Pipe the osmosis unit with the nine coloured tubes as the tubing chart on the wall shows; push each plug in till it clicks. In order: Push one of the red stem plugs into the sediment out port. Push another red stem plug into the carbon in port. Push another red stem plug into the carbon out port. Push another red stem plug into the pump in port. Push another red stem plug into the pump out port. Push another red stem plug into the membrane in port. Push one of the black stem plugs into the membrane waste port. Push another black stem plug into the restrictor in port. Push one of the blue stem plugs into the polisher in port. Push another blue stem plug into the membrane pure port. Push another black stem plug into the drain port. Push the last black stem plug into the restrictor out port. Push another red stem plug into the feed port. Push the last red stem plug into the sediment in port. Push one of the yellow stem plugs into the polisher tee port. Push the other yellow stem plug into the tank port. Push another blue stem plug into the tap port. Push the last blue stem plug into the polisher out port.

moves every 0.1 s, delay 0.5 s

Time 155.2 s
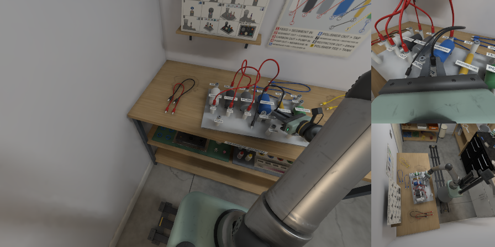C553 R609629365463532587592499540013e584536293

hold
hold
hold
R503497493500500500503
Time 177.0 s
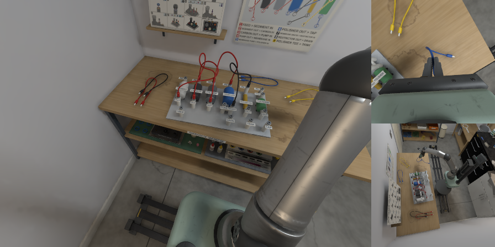C553 R662615352525594523567500426005e571532296

R519533478
R514529484
R510523489
R507518493
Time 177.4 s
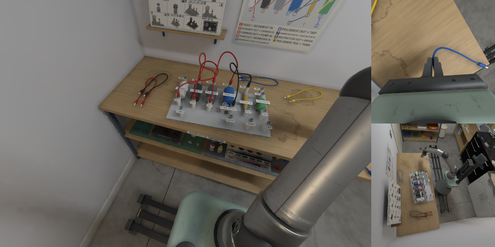C553 R676631337525594523567500426005e583537295

R503510497
R500503499
hold
hold
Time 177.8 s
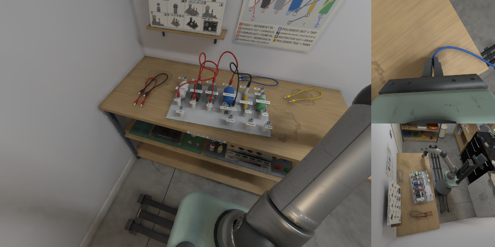C553 R684645328525594523567500426005e593542294

hold
hold
hold
hold
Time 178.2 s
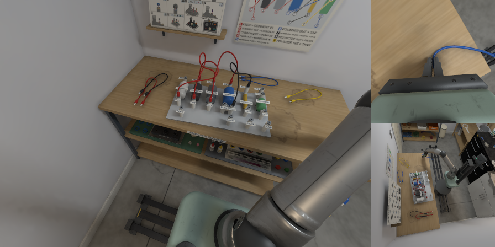C553 R685649327525594523567500426005e597545293

hold
R499489507500502500500
R498478513500504500500
R497473518500505500500
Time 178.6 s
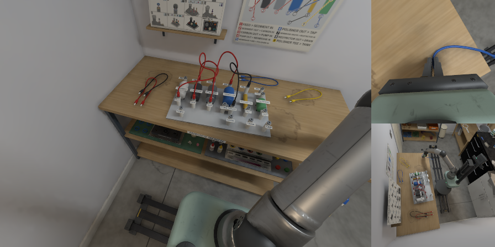C553 R685649327525594523567500426005e597544293

R498473519500505500500
R498473522500506500500
R497474523500507500500
R496478525500507500500
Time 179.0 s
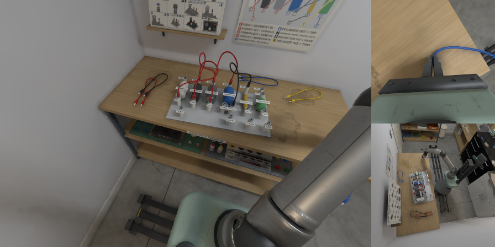C553 R684646329526594522565500424005e595544294

R496481527500508500500
R496486530500509500500
R495491532500509500500
R495496533500508500500
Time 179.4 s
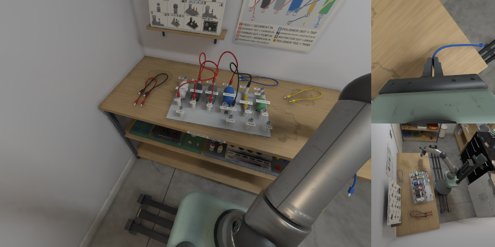C553 R683634337528594520558500419005e589543298

R495501534500508500500e495520523
R496507533500509499500
R496512532500508499500
R496517527500507500500
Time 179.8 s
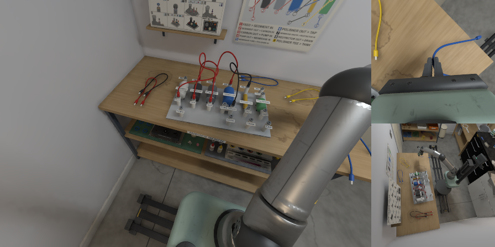C553 R681626350530594516548500412005e585545304

R496522525501506500500
R496526523501504500500
R497528521500503500500
R498528518500503500500
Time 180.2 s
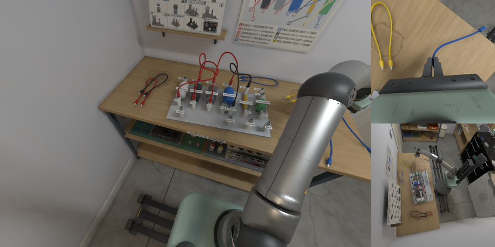C553 R679628365532594512536499407005e583554314

R498526517
R499521513
R499517509
R499509505
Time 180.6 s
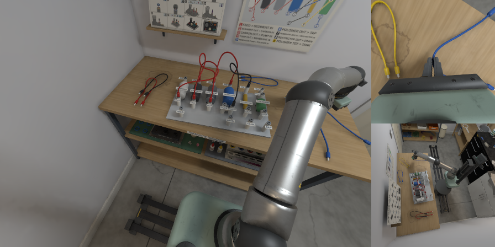C553 R678638375533594509528500404005e584565320

hold
R500500500
hold
hold
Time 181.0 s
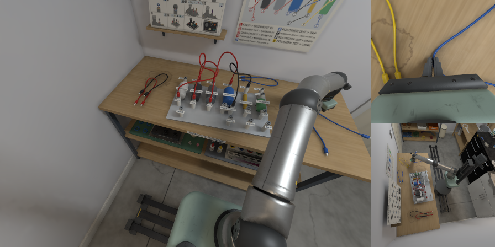C553 R677649382533594508526500403005e586575324

hold
R500500500500500500525
hold
hold
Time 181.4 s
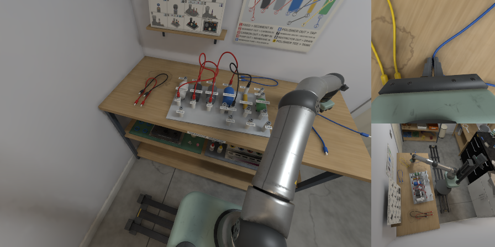C553 R677650383533594509526500403005e586576325

hold
R498493499500500500505
R494481498
R487473491499497502500
R481474479498492505500
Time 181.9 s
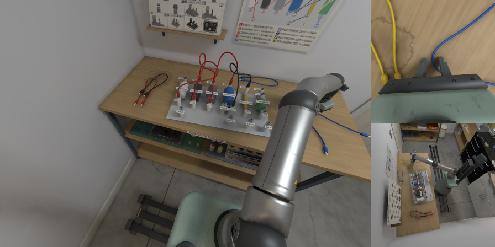C553 R677650383533594509526500403030e586576325

R480484466497487508500
R479499455495481512500e499467479
R479509452493477514500
R480510455491477514500
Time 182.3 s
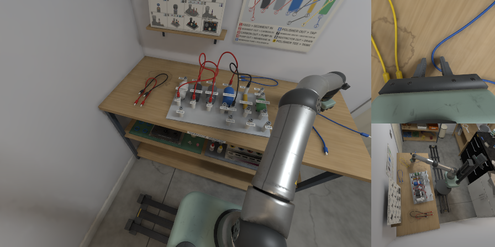C553 R676646382533594509526500403035e585573324

R482506460489477514500
R484503465487478514500
R485500468486479513500
R486498472485479512500
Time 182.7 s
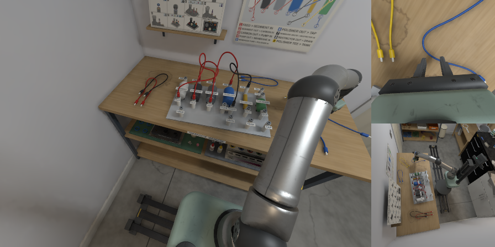C553 R667640368520597510544499410035e581558317

R487496475484479511500
R488495477482479510500
R489494479481479509500
R492494483481480507500
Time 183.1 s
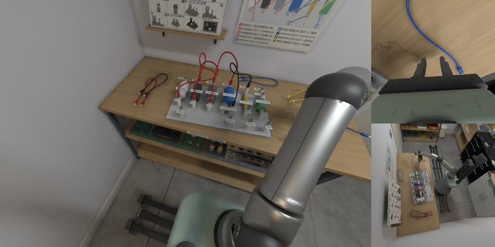C553 R659642351499600498572499431035e585553311

R495495487481480505500
R500495492481480504500
R506496499480480502500e494527520
R515498508480480501500e498537522
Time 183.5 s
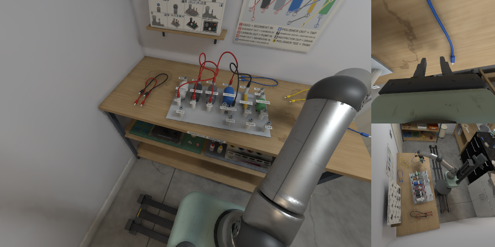C553 R653641339487595472590499457035e587555312

R521502511482481500500
R525509504484483498500
R520513496488488498500
R512513491494493499500
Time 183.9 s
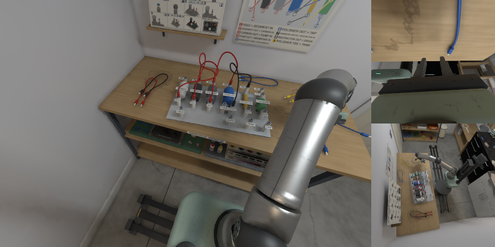C553 R651638333493582443599500487035e585561317

R506509490
hold
R501501499
hold
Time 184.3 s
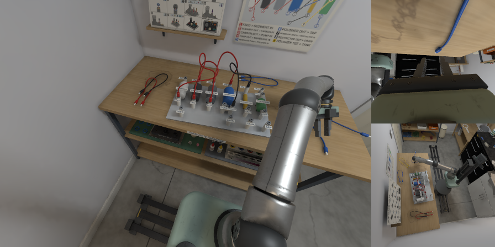C553 R659639336512563424599500516035e586576325

hold
R502504494500502499500
R504509487500504499500
R504512483501504500500
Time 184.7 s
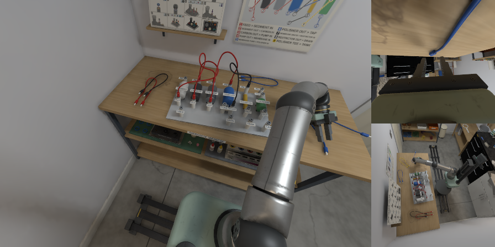C553 R663643333517559421598500522035e586579326

R503512483
R503509486
R502507490
R501504495
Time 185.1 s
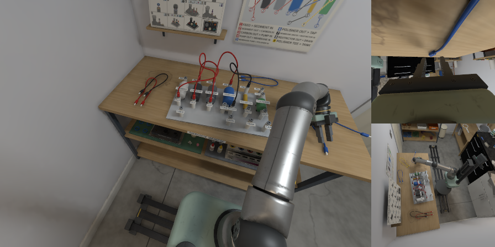C553 R663644331516559421598499520035e586579326

hold
hold
R500500500500500500465
hold
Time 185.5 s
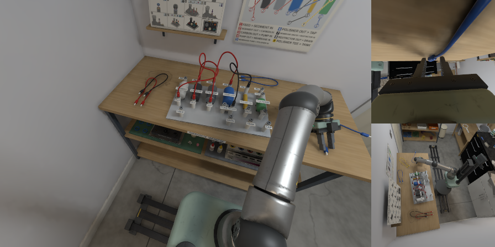C553 R665649324514560421599499517035e587578325

hold
hold
hold
hold
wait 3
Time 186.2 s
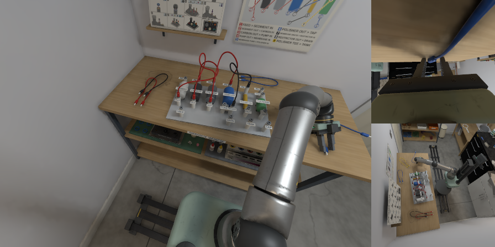C553 R665649324514560421598499517035e587578325

R499487504
R498472508
R496458511503500500500
R494451513508501501500
R490447515516501503500
R487448517522501504500
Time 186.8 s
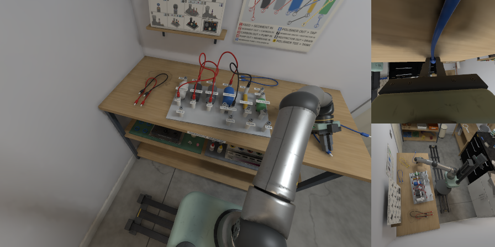C553 R665649324514560421598499517013e587578325

R484449518526501504500
R484451519528501504500
R482452518529502504500
R479452516529504504500e485461464
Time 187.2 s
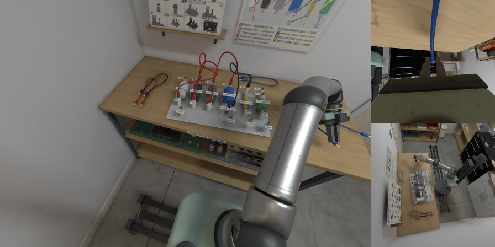C553 R663633328514564425599499517014e585569322

R475452514528506504500
R471452513527508503500
R468452509527510501500
R464452506525512500500
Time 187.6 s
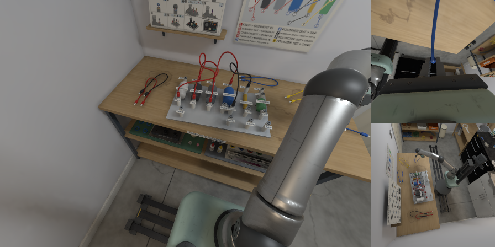C553 R657610336509588453599498515013e581547308

R462454507522515499500
R463458510519517499500
R467463516514518498500
R473467521509519498500
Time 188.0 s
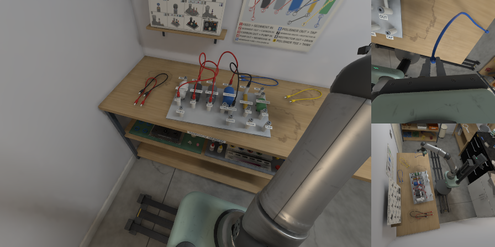C553 R646589343502600494600499506013e573530291

R479473525505518499500
R484478525503517499500
R488484524501515500500
R490487522500513500500
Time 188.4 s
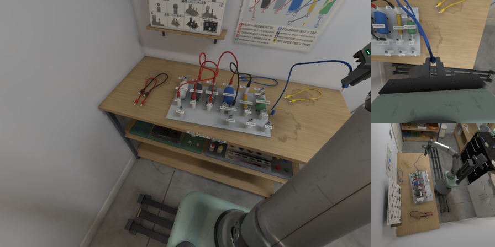C553 R630569346506596527599498483013e559518270

R494490518499510501500
R495493514499508501500
R498496508
hold
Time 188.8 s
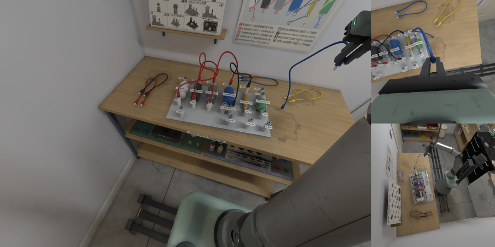C553 R620556356517593533590499457013e554517267

hold
hold
hold
hold
